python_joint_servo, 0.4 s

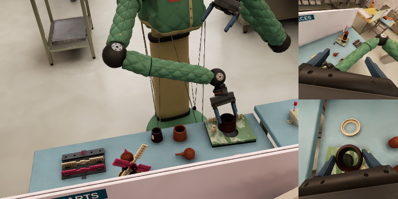R joints 79 29 -107 105 -144 66 88, 799 -3 138, 57 6 -82, 11 -99 0, 82. L joints 56 21 -31 124 -113 88 19, 683 -35 596, 35 -74 -57, -85 -50 13, 110. Torso joints 840. Base. Camera 1935 -626 1269, -77 16 -61, 27 96 -8
right.servo_j([1.375, 0.503, -1.864, 1.825, -2.510, 1.145, 1.536])
right.gripper.move(0.082)
left.servo_j([0.978, 0.368, -0.547, 2.165, -1.968, 1.544, 0.331])
left.gripper.move(0.110)
torso.move(0.840)
base.move(0.000, 0.000, 0.000)

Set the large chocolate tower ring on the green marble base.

right.servo_j([1.316, 0.437, -1.863, 1.785, -2.568, 1.202, 1.632])
right.gripper.move(0.080)
left.servo_j([0.979, 0.368, -0.546, 2.166, -1.967, 1.544, 0.332])
